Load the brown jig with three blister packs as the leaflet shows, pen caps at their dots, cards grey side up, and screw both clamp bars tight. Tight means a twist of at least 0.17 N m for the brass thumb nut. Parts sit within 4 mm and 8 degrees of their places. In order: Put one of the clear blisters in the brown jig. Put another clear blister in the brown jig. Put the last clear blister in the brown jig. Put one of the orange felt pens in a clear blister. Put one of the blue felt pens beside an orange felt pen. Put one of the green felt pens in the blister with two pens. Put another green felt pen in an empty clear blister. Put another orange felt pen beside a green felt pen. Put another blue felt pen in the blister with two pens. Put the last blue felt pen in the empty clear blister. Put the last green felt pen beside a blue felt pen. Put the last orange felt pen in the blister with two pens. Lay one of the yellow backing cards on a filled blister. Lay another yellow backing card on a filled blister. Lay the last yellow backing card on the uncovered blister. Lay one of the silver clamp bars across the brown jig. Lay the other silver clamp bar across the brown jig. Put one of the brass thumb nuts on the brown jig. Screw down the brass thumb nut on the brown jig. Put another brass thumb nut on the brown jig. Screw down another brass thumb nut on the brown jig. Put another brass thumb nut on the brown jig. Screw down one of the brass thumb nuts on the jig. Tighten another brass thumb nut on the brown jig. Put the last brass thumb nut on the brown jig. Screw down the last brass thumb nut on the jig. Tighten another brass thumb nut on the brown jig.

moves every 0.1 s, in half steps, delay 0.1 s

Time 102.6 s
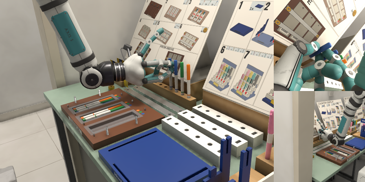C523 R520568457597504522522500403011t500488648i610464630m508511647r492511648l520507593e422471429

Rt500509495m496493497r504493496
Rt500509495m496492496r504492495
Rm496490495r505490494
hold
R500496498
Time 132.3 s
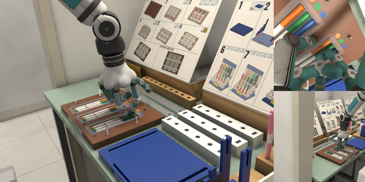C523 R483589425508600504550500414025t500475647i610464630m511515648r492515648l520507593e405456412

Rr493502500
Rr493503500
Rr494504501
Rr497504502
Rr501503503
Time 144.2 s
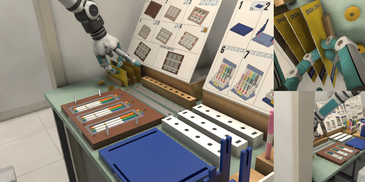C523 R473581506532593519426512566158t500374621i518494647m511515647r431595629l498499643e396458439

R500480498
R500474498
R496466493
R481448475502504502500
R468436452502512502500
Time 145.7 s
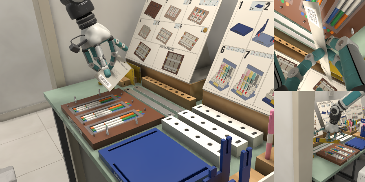C523 R472565454531595502493500600158t500374622i518495647m510515647r431595629l503500640e379446415

R513494393502554502500i495498498
R513494393502554502500t500501501m499501499
R511498394502554502500i497499498
R510506400502552502500
R509530423501542504500
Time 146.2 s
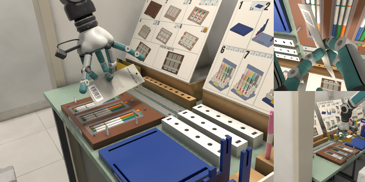C523 R475564425527596491542497591158t500375622i517494647m511516647r431595629l503500640e377446410

R508550447497530507500
R505550473
R502536491498504500500
R498518498
R498504498500500500500
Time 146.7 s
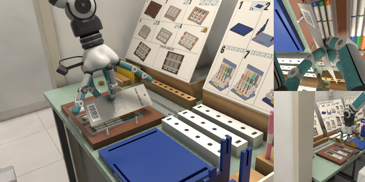C523 R476575416522597486558499581158t500375622i517494646m511516647r431595629l503500640e386448410

R498498498
hold
R500502498
R499516496502504498500
R497530496504508497500
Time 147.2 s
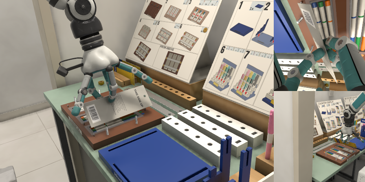C523 R476575416522597486558499581158t500375622i517494646m511516647r431595629l503500640e387448410

R497528496502508498500
R500518498
hold
R498502498
hold
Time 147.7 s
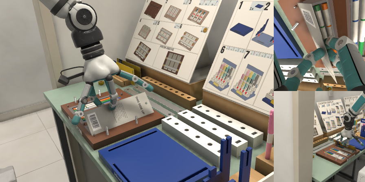C523 R476581415522596486562497579158t500375622i518494646m511516647r431595629l503500640e390449411

hold
Rt500499498i502500500m501500499l495498503
Ri503500500m502500500
Rt500498498m502501500l495498503
Rt500498498l495499503
Ri500500501m499500500l495499503
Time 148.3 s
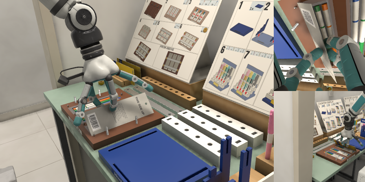C523 R476581415522596486562497579157t500378626i520494646m513516647r431595629l499499642e390449411

Rt500498498i499500500l495499502
Rt500498498
Rl497500501
Rt500499499l496499502
Rt500498498l496499502
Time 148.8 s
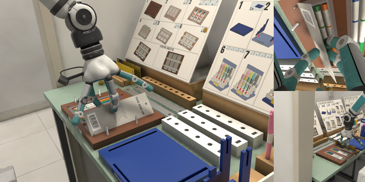C523 R476581415522596486562497579158t500375623i520494647m512516647r431595629l493497645e390449411

Rl496499501
Rt500499500
Rt500501501
R495498505t500501501
R492498510t500501500
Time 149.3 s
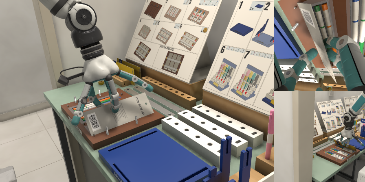C523 R476581415522596486562497579158t500376623i520494647m512516647r431595629l489496646e390449411

R490498512t500502502
R490498512t500502502
R490502512t500502501
R492510510t500501501
R494514509t500501501
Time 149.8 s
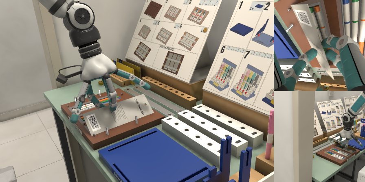C523 R474581419522596485562497579158t500378625i520494647m512516647r431595629l489496646e389449412

R494516509t500502501
R493516507t500499499
R493516506t500498498
R495514505t500498499
R495512505t500498498
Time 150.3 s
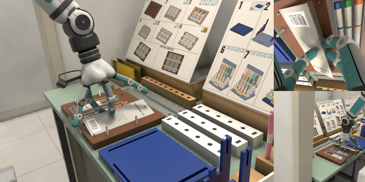C523 R472585421522596486562497579156t500379627i520494647m512516647r431595629l489496646e392450413

R495506505t500498498
R493500507t500497497
R493494507
R493486507
R493466507t500498498
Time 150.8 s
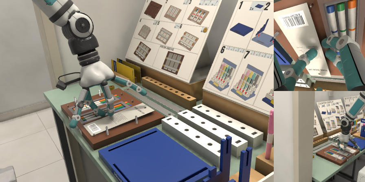C523 R471587423522596485562497579158t500376624i520494647m512516647r431595629l489496646e392450414

R495450505
R496462503t500498498
R498486500
R500498498
Rt500501501
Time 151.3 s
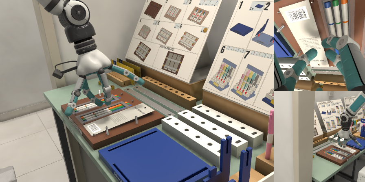C523 R470579425523596486562497579158t500374621i520494647m512516647r431595629l489496646e386448413

R501496496501500504500
R507484486501502522500
R514474477503504542500t500499499
R521478465505504552500
R528492456505502556500
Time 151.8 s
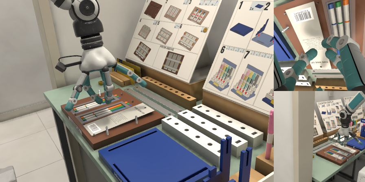C523 R471576422507599486563506578158t500374622i519494647m512516647r431595629l489496646e391449413

R529502451503502555500t500501501
R524508456502504549500t500501501
R513514473502502530500
R503518487t500499499
R499510496
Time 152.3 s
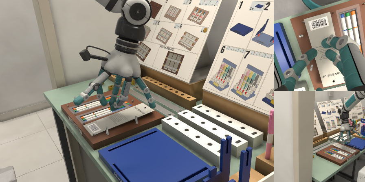C523 R476577412464593490556530577158t500374622i519494647m512516647r431595629l489496646e414461410

hold
Rt500501501
Rt500501501
R498500498
R498508500t500499499
R498514500
